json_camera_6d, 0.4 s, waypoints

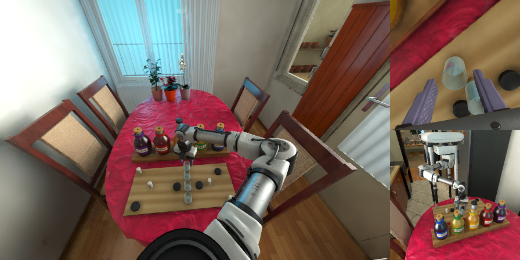R -49 182 736, 0 76 65, 93 23 -27, 51. Base. Head -11 40. Camera 1469, 0 -77 -64
{"arm": {"position": [-0.049, 0.182, 0.736], "rotation": [0.358, -0.608, 0.709, 0.934, 0.231, -0.273], "gripper": 0.051}, "base": [0.000, 0.000, 0.000], "head": [-0.199, 0.698]}

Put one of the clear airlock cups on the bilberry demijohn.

{"arm": {"position": [-0.048, 0.204, 0.755], "rotation": [0.357, -0.608, 0.709, 0.934, 0.231, -0.273], "gripper": 0.051}, "base": [0.000, 0.000, 0.000], "head": [-0.198, 0.698]}
